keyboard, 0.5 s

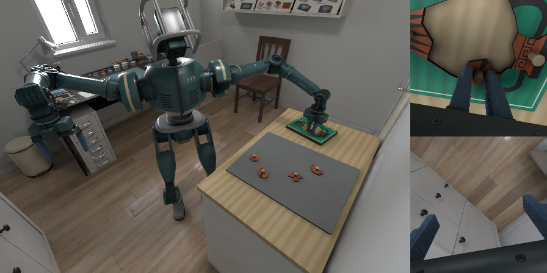R -504 445 524, 0 100 0, 97 0 25, 110. L 562 699 922, -1 100 0, 55 0 -83, 17. Base. Camera 732, -3 61 79, 100 5 0

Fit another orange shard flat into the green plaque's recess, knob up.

L> r10 s1 z8
